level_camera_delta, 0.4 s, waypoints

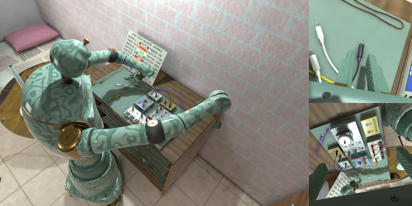R 248 771 558, -27 92 28, -73 0 -68, 110. L -119 1084 1149, -71 63 33, 42 0 91, 20. Base. Camera 1948, 6 77 63, 100 -7 0

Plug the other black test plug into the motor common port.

R500500500 L476528513499502498500 B500500500
